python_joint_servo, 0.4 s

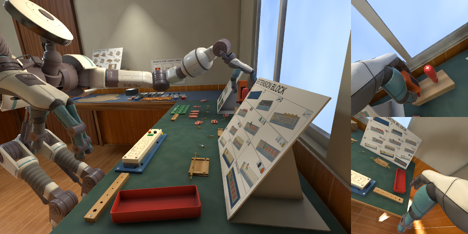R joints 35 116 2 132 78 -48 57, 604 -370 174, 0 0 -100, 100 0 0, 119, tips 21 -14 152, 30 130 154, 6 130 155. L joints 112 39 -48 65 50 -81 22, 1000 401 177, -2 0 -100, -99 -13 1, 59, tips 22 -18 154, 30 -97 155, 6 -98 155. Torso joints 276. Base. Camera 975 -629 329, -32 90 -28, 95 32 -6
right.servo_j([0.608, 2.017, 0.040, 2.312, 1.365, -0.841, 0.987])
right.gripper.move(0.119)
right.move_thumb(0.021, -0.014, 0.152)
right.move_index(0.030, 0.130, 0.154)
right.move_middle(0.006, 0.130, 0.155)
left.servo_j([1.963, 0.675, -0.830, 1.131, 0.867, -1.414, 0.378])
left.gripper.move(0.059)
left.move_thumb(0.022, -0.018, 0.154)
left.move_index(0.030, -0.097, 0.155)
left.move_middle(0.006, -0.098, 0.155)
torso.move(0.276)
base.move(0.000, 0.000, 0.000)

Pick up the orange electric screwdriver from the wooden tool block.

left.gripper.move(0.048)
left.move_thumb(0.022, -0.023, 0.154)
left.move_index(0.030, -0.091, 0.155)
left.move_middle(0.006, -0.091, 0.155)
